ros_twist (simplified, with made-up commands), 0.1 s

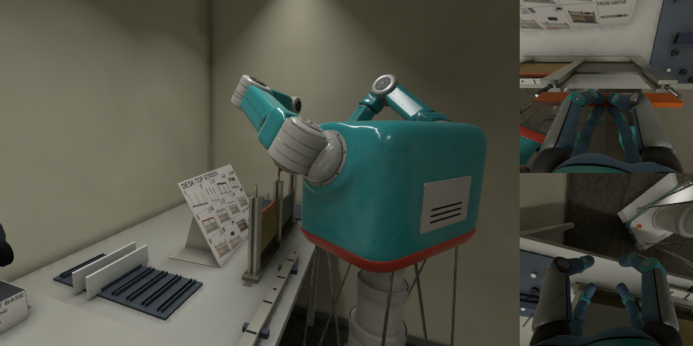R 382 -197 147, 0 0 -100, -16 99 0, 49, tips 0 -31 123, 32 0 123, 0 31 123, -31 0 123. L 477 -21 311, -1 1 -100, 99 -11 -1, 9, tips 0 11 121, 12 0 121, 0 -11 121, -11 0 121. Base. Camera -404 637 477, 84 -51 -19, -51 -86 3

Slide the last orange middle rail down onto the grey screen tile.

right_twist: {linear: {x: 0.000, y: 0.000, z: 0.000}, angular: {x: 0.00, y: 0.00, z: 0.00}}
right_gripper: {position: 0.049}
right_thumb: {thumb_x: 0.000, thumb_y: 0.000, thumb_z: 0.000}
right_index: {index_x: 0.000, index_y: 0.000, index_z: 0.000}
right_middle: {middle_x: 0.000, middle_y: 0.000, middle_z: 0.000}
right_ring: {ring_x: 0.000, ring_y: 0.000, ring_z: 0.000}
left_twist: {linear: {x: 0.002, y: -0.006, z: -0.052}, angular: {x: 0.00, y: 0.00, z: 0.00}}
left_gripper: {position: 0.000}
left_thumb: {thumb_x: 0.000, thumb_y: 0.000, thumb_z: 0.000}
left_index: {index_x: 0.000, index_y: 0.000, index_z: 0.000}
left_middle: {middle_x: 0.000, middle_y: 0.000, middle_z: 0.000}
left_ring: {ring_x: 0.000, ring_y: 0.000, ring_z: 0.000}
cmd_vel: {linear: {x: 0.000, y: 0.000}, angular: {z: 0.00}}
